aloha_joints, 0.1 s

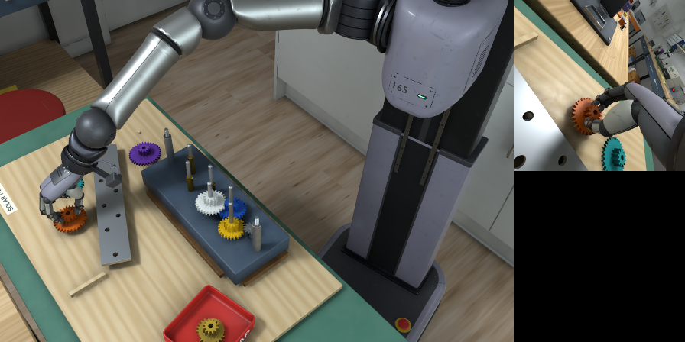R joints 101 46 38 52 -78 -29 37, 632 -438 905, 0 -1 -100, 90 -44 0, 20, tips 13 23 104, 20 57 105, 5 55 105, -8 34 52. Torso joints 815. Base. Camera 928 239 1730, -54 -40 -74, -60 80 1
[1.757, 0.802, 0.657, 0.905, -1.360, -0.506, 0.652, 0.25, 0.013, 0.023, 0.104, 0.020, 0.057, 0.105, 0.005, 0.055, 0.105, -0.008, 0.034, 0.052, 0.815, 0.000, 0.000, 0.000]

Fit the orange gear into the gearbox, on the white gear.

[1.976, 0.897, 0.577, 1.186, -1.571, -0.563, 0.843, 0.05, 0.014, 0.036, 0.101, 0.019, 0.049, 0.103, 0.005, 0.049, 0.103, -0.008, 0.034, 0.051, 0.815, 0.000, 0.000, 0.000]
